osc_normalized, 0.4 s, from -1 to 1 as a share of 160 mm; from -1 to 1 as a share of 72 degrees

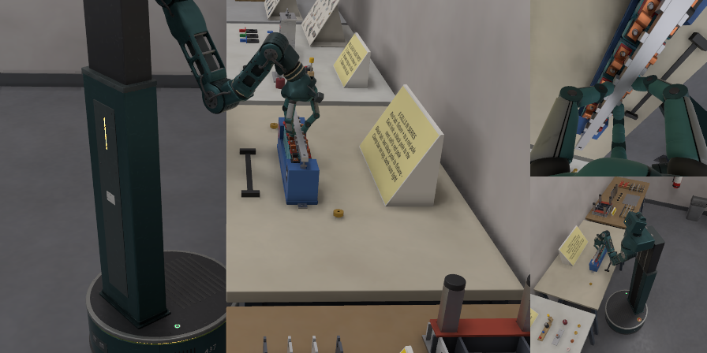R 193 -421 140, 0 -1 -100, -78 63 -1, 32, tips 0 -16 151, 25 15 152, -25 14 152. Base. Camera -1078 -1662 856, 61 66 -44, 74 -67 3

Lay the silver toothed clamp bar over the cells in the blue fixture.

[-0.001, -0.001, -0.089, 0.000, -0.007, -0.007, 0.76, 0.000, 0.000, 0.000, 0.000, 0.000, 0.000, 0.000, 0.000, 0.000, 0.000, 0.000, 0.000]
